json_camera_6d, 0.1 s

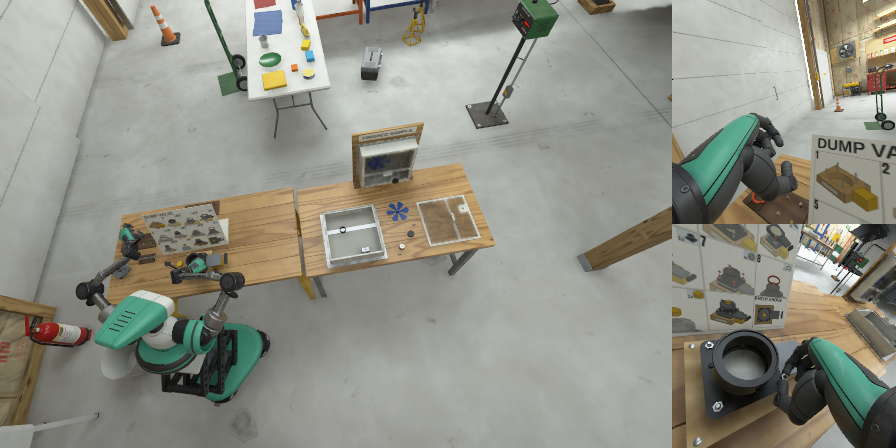R -798 257 1800, -6 34 94, 59 -75 31, 0, tips 18 35 106, 19 55 107, 7 45 63, -11 43 56, -22 42 50. L -1145 27 1734, -7 -28 96, 75 62 23, 13, tips 17 -27 106, 17 -67 108, 7 -44 74, -10 -40 66, -21 -39 60. Base. Camera 1757, -7 -45 -89
{"right": {"position": [-0.798, 0.257, 1.800], "rotation": [-0.808, -0.569, 0.153, 0.585, -0.747, 0.314], "gripper": 0.000, "thumb": [0.018, 0.035, 0.106], "index": [0.019, 0.055, 0.107], "middle": [0.007, 0.045, 0.063], "ring": [-0.011, 0.043, 0.056], "little": [-0.022, 0.042, 0.050]}, "left": {"position": [-1.145, 0.027, 1.734], "rotation": [0.663, -0.729, -0.169, 0.746, 0.624, 0.235], "gripper": 0.013, "thumb": [0.017, -0.027, 0.106], "index": [0.017, -0.067, 0.108], "middle": [0.007, -0.044, 0.074], "ring": [-0.010, -0.040, 0.066], "little": [-0.021, -0.039, 0.060]}, "base": [0.000, 0.000, 0.000]}

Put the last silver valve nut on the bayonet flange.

{"right": {"position": [-0.797, 0.257, 1.802], "rotation": [-0.808, -0.570, 0.153, 0.586, -0.745, 0.318], "gripper": 0.000, "thumb": [0.018, 0.040, 0.103], "index": [0.020, 0.050, 0.105], "middle": [0.007, 0.044, 0.064], "ring": [-0.010, 0.043, 0.056], "little": [-0.021, 0.041, 0.051]}, "left": {"position": [-1.145, 0.027, 1.734], "rotation": [0.663, -0.729, -0.169, 0.746, 0.624, 0.235], "gripper": 0.013, "thumb": [0.017, -0.027, 0.107], "index": [0.017, -0.067, 0.108], "middle": [0.007, -0.044, 0.074], "ring": [-0.010, -0.040, 0.066], "little": [-0.021, -0.039, 0.060]}, "base": [0.000, 0.000, -0.001]}
